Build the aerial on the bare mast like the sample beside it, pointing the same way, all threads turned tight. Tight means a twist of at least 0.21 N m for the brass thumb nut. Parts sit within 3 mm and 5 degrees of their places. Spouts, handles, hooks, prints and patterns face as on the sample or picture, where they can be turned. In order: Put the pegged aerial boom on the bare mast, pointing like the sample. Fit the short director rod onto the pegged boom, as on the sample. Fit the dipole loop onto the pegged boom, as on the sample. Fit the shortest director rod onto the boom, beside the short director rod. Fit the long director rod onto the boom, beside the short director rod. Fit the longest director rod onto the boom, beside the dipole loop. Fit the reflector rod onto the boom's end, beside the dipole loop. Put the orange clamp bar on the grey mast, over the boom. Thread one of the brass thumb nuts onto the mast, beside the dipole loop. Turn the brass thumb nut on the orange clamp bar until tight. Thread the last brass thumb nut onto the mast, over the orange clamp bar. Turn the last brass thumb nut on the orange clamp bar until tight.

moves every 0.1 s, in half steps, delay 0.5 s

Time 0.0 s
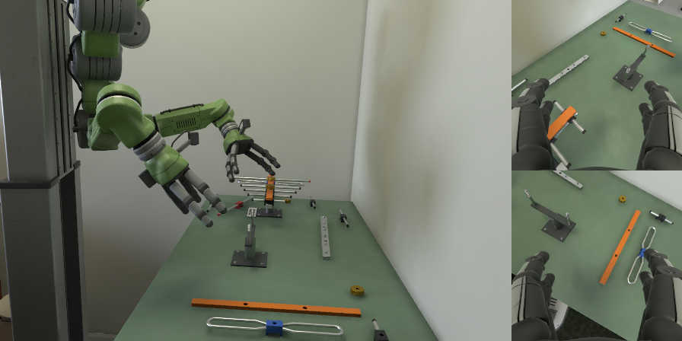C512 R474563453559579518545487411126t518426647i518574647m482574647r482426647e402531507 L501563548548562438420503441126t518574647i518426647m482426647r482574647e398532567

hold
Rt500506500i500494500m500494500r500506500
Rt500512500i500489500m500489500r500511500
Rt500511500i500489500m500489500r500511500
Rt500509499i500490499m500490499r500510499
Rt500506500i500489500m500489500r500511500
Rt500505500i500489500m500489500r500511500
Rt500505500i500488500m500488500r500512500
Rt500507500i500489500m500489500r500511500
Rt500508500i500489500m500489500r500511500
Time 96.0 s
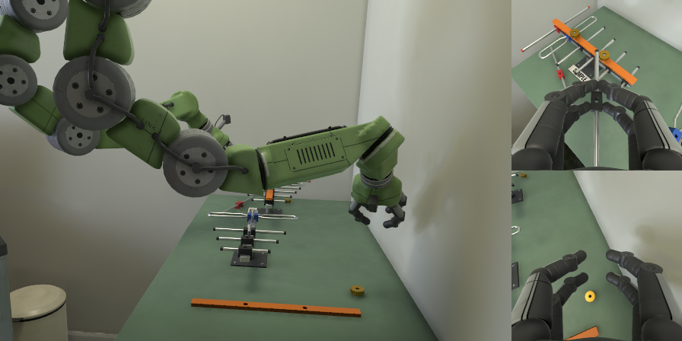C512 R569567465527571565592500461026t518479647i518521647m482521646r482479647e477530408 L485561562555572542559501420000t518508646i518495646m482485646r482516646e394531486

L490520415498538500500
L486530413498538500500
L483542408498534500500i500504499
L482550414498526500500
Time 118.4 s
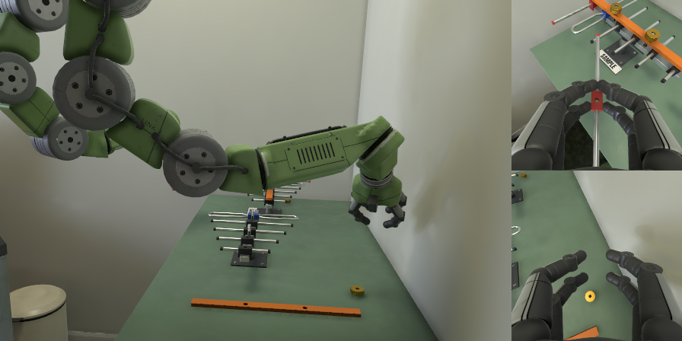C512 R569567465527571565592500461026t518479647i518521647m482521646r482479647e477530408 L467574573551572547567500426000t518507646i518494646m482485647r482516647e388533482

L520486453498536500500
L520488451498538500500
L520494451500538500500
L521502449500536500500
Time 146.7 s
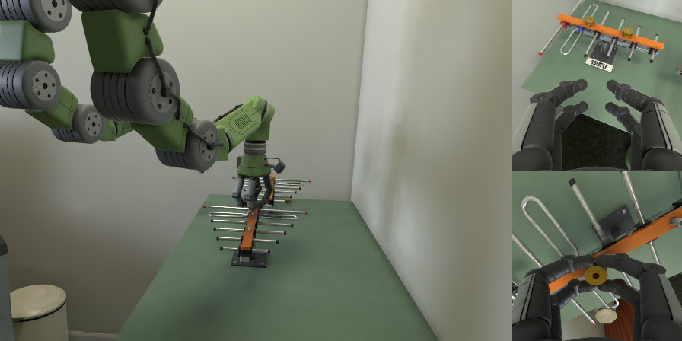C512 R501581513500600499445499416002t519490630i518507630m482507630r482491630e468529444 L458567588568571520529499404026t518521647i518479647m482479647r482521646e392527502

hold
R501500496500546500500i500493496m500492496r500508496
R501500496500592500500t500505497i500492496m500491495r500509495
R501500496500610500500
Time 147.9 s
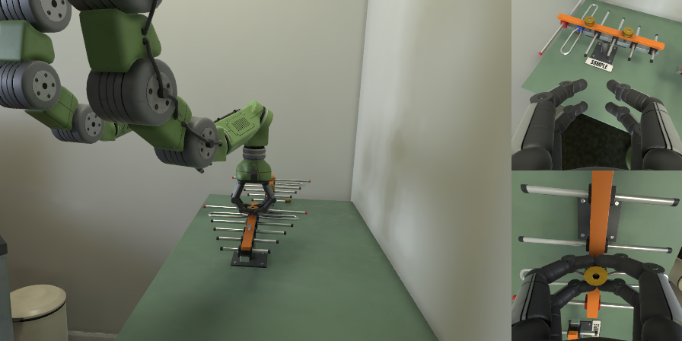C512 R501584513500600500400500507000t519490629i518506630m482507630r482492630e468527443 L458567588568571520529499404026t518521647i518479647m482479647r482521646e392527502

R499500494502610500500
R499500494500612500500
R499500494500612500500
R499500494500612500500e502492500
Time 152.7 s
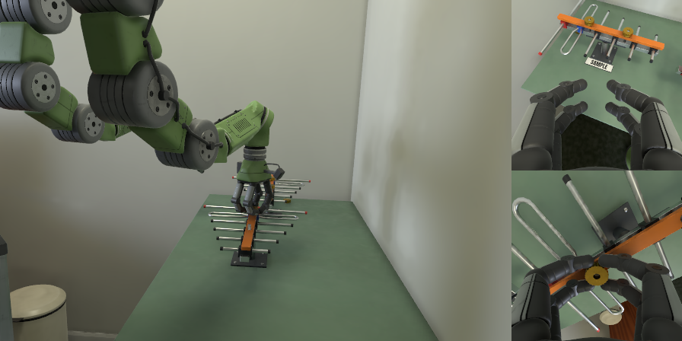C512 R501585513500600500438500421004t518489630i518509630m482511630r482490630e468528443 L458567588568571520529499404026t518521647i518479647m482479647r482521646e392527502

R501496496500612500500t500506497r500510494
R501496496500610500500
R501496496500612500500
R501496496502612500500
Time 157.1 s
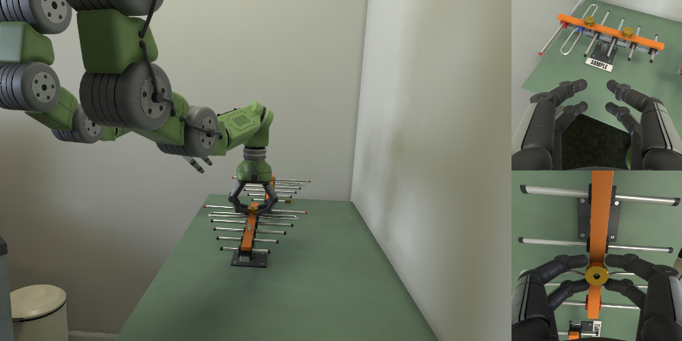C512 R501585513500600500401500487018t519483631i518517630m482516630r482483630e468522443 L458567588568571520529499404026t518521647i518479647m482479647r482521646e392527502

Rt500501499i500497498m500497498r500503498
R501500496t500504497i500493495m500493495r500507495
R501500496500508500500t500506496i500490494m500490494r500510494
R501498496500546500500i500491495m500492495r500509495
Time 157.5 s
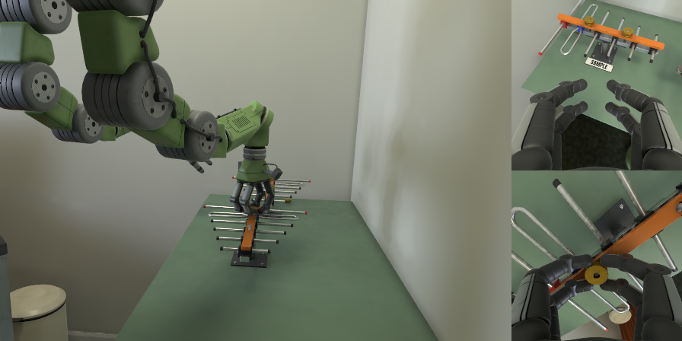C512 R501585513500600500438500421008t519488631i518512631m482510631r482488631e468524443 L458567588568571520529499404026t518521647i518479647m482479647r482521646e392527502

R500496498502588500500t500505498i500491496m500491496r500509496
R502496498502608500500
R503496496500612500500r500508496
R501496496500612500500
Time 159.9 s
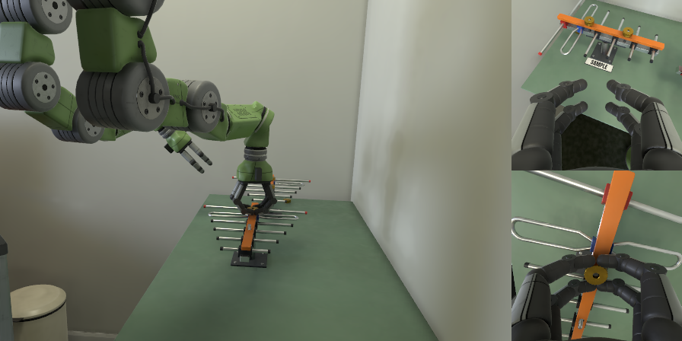C512 R501585513500600499600500501001t519491629i518508630m482506629r482492629e469510444 L458567588568571520529499404026t518521647i518479647m482479647r482521646e392527502

R500500498500438500500i500504501m500503501r500496501
R500500498500398500500i500501500r500499500
R500498498500390500500i500499500m500499500
R501498496500390500500r500501500
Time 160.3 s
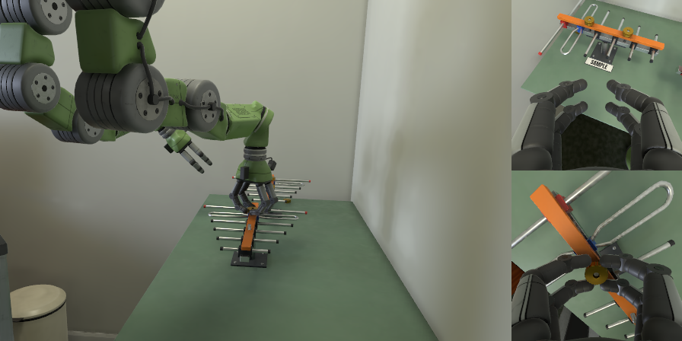C512 R501584513500600500576500434013t519484631i518514630m482514630r482486630e468510444 L458567588568571520529499404026t518521647i518479647m482479647r482521646e392527502

R499500496500390500500
R498498498502390500500
R498500498500390500500
R500498498500390500500
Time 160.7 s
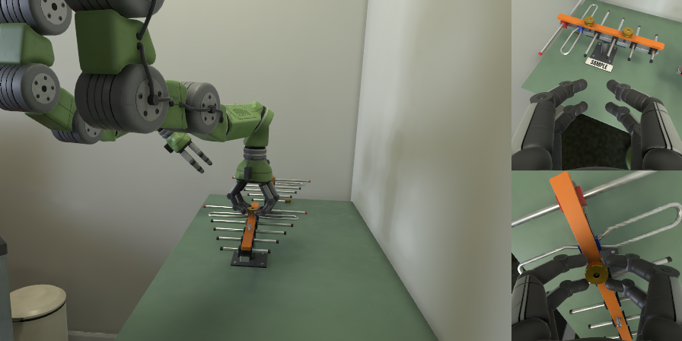C512 R501584513500600500596500473022t519481631i518519631m482519631r482481631e468512444 L458567588568571520529499404026t518521647i518479647m482479647r482521646e392527502

R500498498500390500500
R501498496500390500500
R501500496500390500500
R501500496500390500500
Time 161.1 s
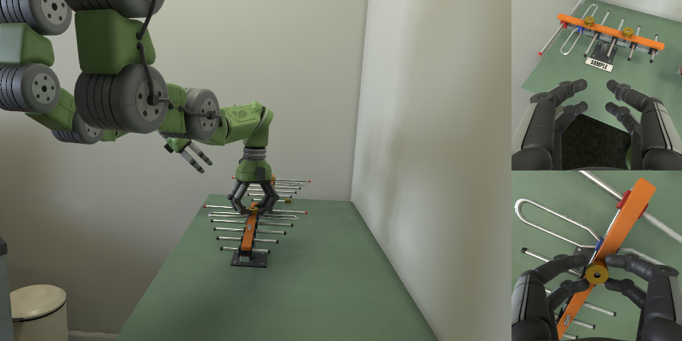C512 R501584513500600500586500552021t519481631i518518631m482518631r482482631e468514443 L458567588568571520529499404026t518521647i518479647m482479647r482521646e392527502

R498498498500390500500
R498498498500390502500
R500498498500390500500
R501500496500390500500
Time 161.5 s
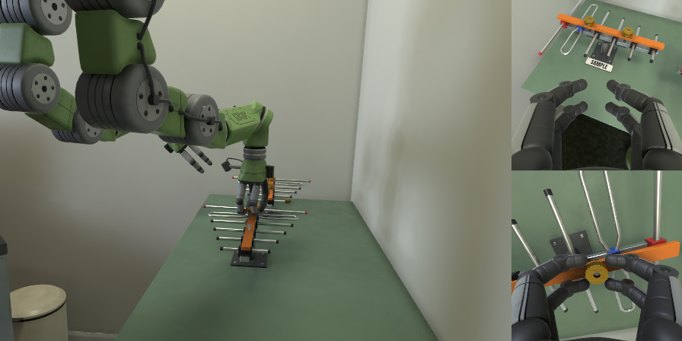C512 R501584513500600500520500598021t519481631i518518631m482518631r482482631e468517443 L458567588568571520529499404026t518521647i518479647m482479647r482521646e392527502

R498498498500392500500
R500498498500390500500
R500498498500390500500t499503499i500497500m500497500r500503500
R501498496500390500500t499505499i500495500m500495500r500505500
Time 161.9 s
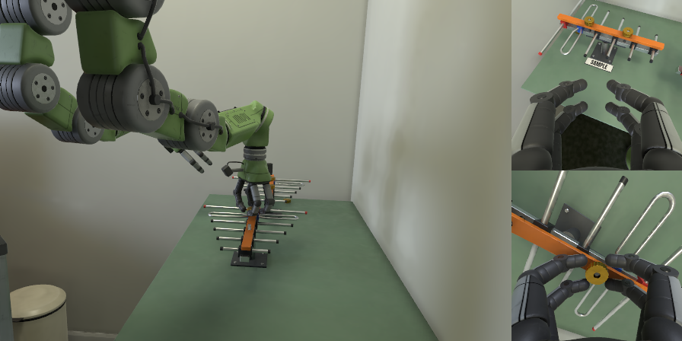C512 R501585513500600500442500581021t519481631i518518631m482518631r482482631e468519443 L458567588568571520529500404026t518521647i518479647m482479647r482521646e392527502

R499498496500390500500i500495500m500495500r500505500
R498500498500390500500t500504500i500495500m500495500r500505500
R500498498500398500500i500495500m500495500r500502500
R501498496502436500500t500503500i500495500m500495500r500499500
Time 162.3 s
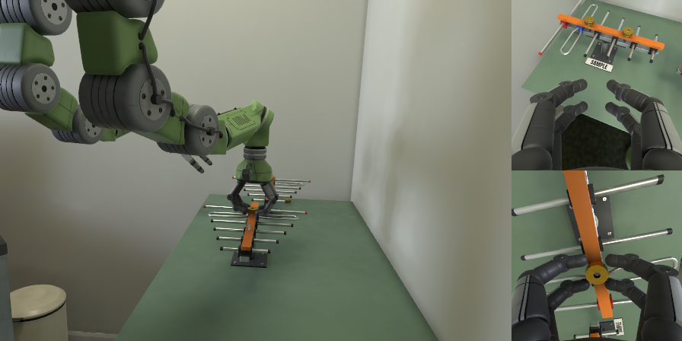C512 R501585513500600500400500503020t519482631i518518631m482518631r482483631e468522443 L458567588568571520529499404026t518521647i518479647m482479647r482521646e392527502

R501500496502476500500t500499500i500499499m500499499r500502499
Rt500501498i500496497m500496497r500506497
Rt500503497i500493495m500493495r500510495
R500498498500508500500t500504497i500492495
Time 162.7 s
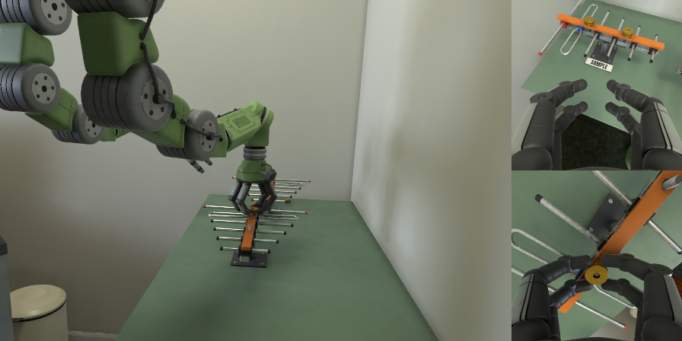C512 R501584513500600499429500430009t518487631i518512631m482512631r482488631e468524443 L458567588568571520529499404026t518521647i518479647m482479647r482521646e392527502

R500496498500546500500t500504498m500493496r500508496
R501496496500588500500i500493496m500492496r500508496
R501496496500608500500t500505498i500492496
R501496496500612500500m500491496r500508496
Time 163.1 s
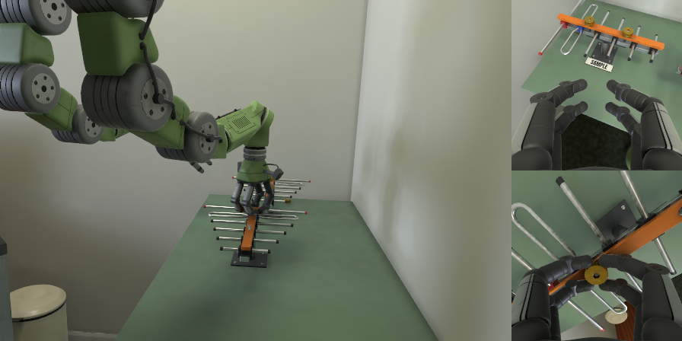C512 R501585513500600500436500423005t518488629i518509629m482509630r482490630e468525443 L458567588568571520529499404026t518521647i518479647m482479647r482521646e392527502

R501496496500612500500i500492496
R501496496500612500500t500506498i500491496r500509496
R501496496500612500500m500491495
R501496496500612500500t500506497m500490495r500509495
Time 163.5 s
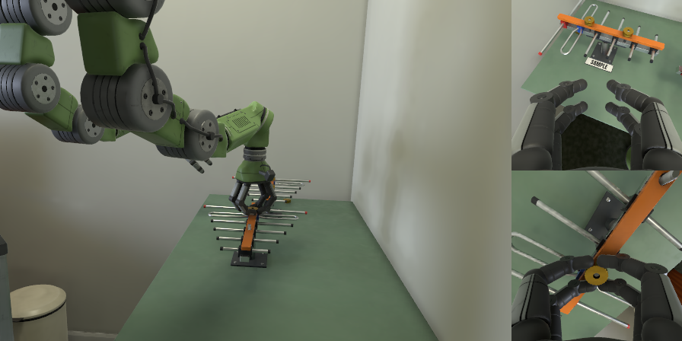C512 R501585513500600500410500457003t518489629i518508629m482508629r482492629e468524443 L458567588568571520529499404026t518521647i518479647m482479647r482521646e392527502

R499498496500610500500
R499496496500610500500
R499496496500612500500
R499498496500612498500
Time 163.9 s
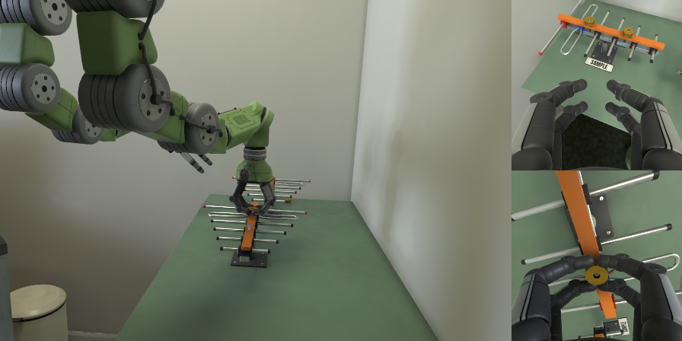C512 R501585513500600500408500538002t518490630i518508630m482508630r482493629e468521443 L458567588568571520529499404026t518521647i518479647m482479647r482521646e392527502

R501498496500612498500
R501496496502612500500
R501496496502610500500
R500496498500612500500
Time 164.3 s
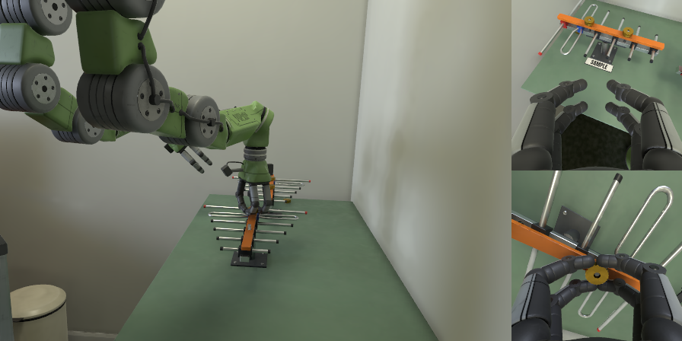C512 R501585513500600499466501594001t518490630i518508630m482507630r482493629e468517443 L458567588568571520529499404026t518521647i518479647m482479647r482521646e392527502

R500496498500612500500
R501496496500612500500t500506497i500490495m500490495r500509495
R501496496500612498500
R501496496500610498500
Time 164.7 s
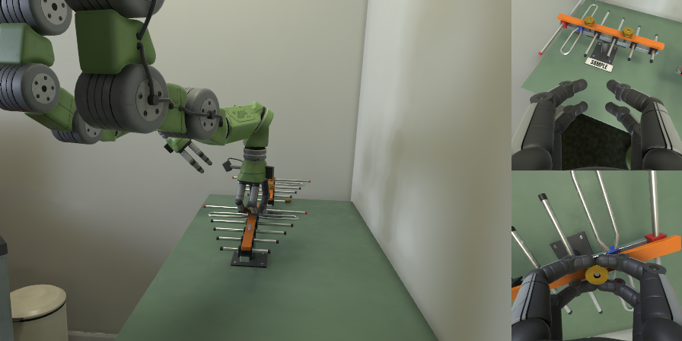C512 R501585513500600500547500588001t518490630i518508630m482507630r482493629e468514443 L458567588568571520529499404026t518521647i518479647m482479647r482521646e392527502

R499496496502612500500t500503498i500495497m500496497r500505497
R499496496502612500500t500497500i500504499m500504499r500496499
R501498496500612500500t500492501i500510500m500510500r500490500
R500498498500596500500t500492501i500511500m500511500r500489500
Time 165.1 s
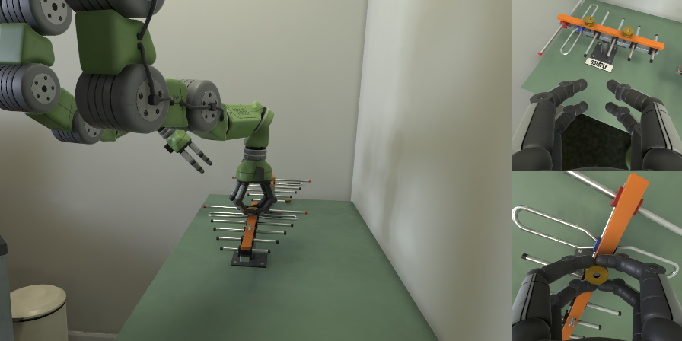C512 R501585513500600499597501525001t518490630i518507630m482507630r482493630e469510444 L458567588568571520529499404026t518521647i518479647m482479647r482521646e392527502

R498496498500520500500t500494500i500510501m500510501r500491501
R499498496500438500500t500498500i500504501m500504501
R498500498500396500500r500499500
R500500498500388500500t500501500i500499500m500499500r500501500
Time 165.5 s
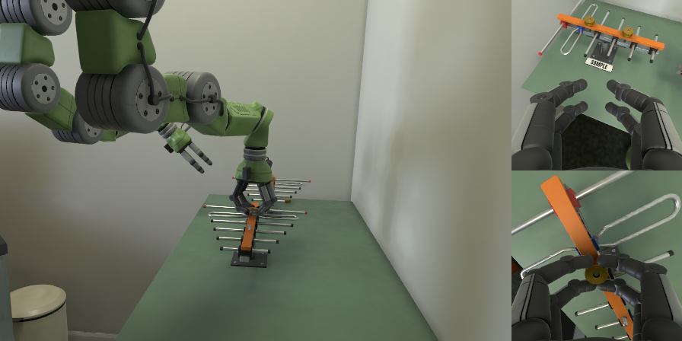C512 R501585513500600500584500445006t518488630i518509630m482509630r482490630e469507444 L458567588568571520529499404026t518521647i518479647m482479647r482521646e392527502

R500500498500390500500
R499498496500390500500
R499498496500390500500
R501498496500388500500
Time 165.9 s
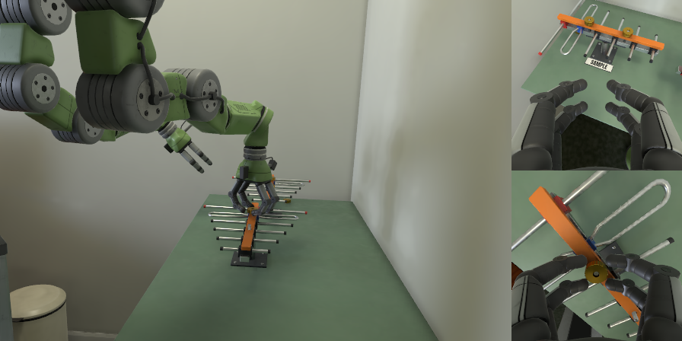C512 R501584513500600500585500448022t518481631i518519631m482519631r482481631e469506444 L458567588568571520529499404026t518521647i518479647m482479647r482521646e392527502

R500500498500388500500
R500500498500390500500
R498498498500390502500
R498498498500388502500
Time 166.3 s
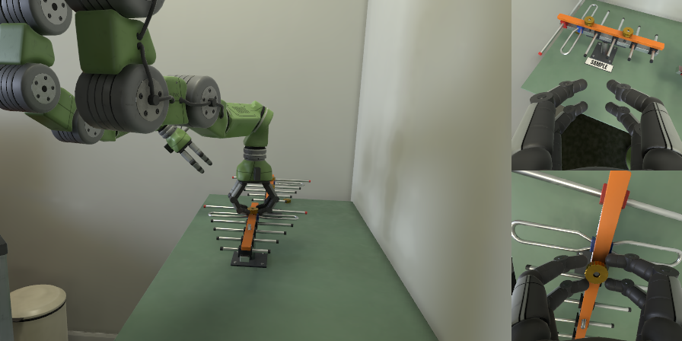C512 R501584513500600500596500527021t518482631i518519631m482518631r482482630e469509444 L458567588568571520529499404026t518521647i518479647m482479647r482521646e392527502

R501498496500390500500
R501498496502390500500
R499500496500390500500
R500498498500390500500
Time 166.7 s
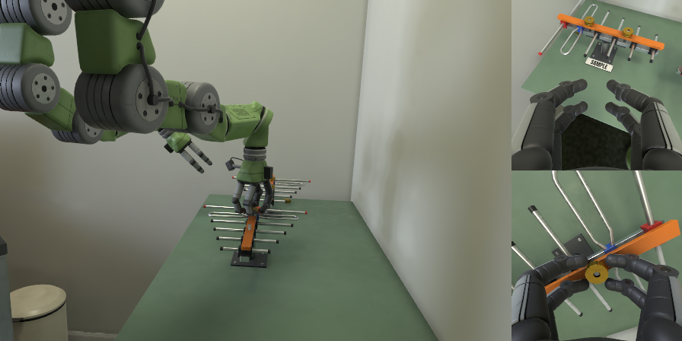C512 R501585513500600500545500590021t518482631i518519631m482518631r482482630e468512444 L458567588568571520529499404026t518521647i518479647m482479647r482521646e392527502

R500498498500390500500
R500498498500390500500
R498500498500390500500
R498500498500388500500t500502500i500497500m500497500r500503500
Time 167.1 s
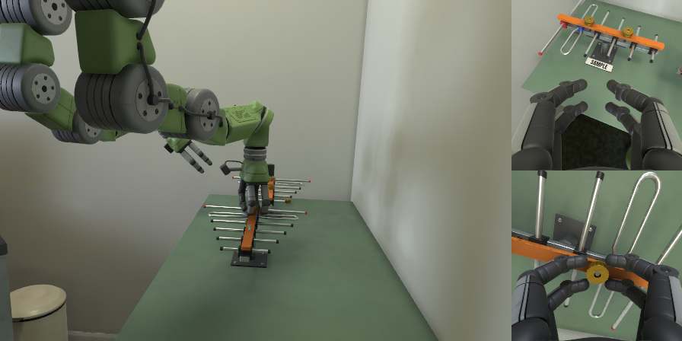C512 R501585513500600500455500589021t518482631i518519631m482518631r482482630e468515443 L458567588568571520529499404026t518521647i518479647m482479647r482521646e392527502

R498498498500388500500t500505500i500495500m500495500r500505500
R501498496500390500500i500495500m500495500
R501498496500390500500t500504500i500495500m500495500r500505500
R500498498502398500500t500503500i500495500m500495500r500505500
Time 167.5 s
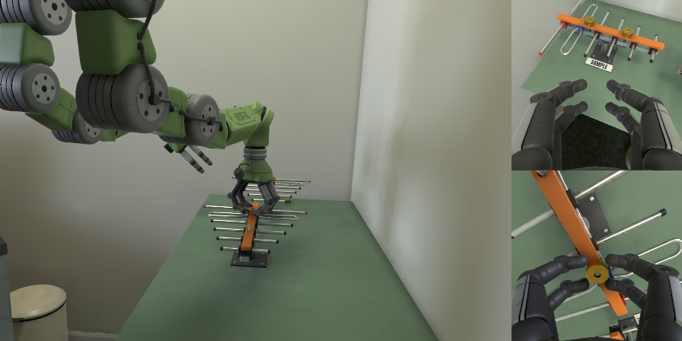C512 R501585513500600500404500527021t518482631i518518631m482518631r482482630e468518443 L458567588568571520529499404026t518521647i518479647m482479647r482521646e392527502

R498498498502434500500t500503500i500495500m500499500r500505500
R499500496500476500500t500499500i500499500m500499500r500501500
R501500496t500501498i500496497m500496497r500503497
Rt500503497i500493496m500492496r500507496
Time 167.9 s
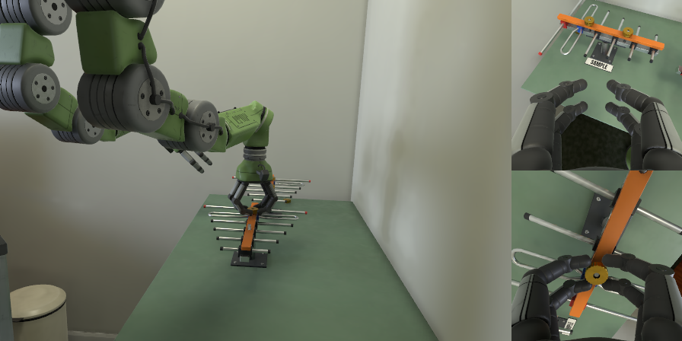C512 R501585513500600499410500457012t518486631i518514631m482514631r482486630e468520443 L458567588568571520529499404026t518521647i518479647m482479647r482521646e392527502

Ri500493496m500493496
Rt500503498r500507496
R501496496500526500500t500503498i500494496
R501496496500570500500m500494497
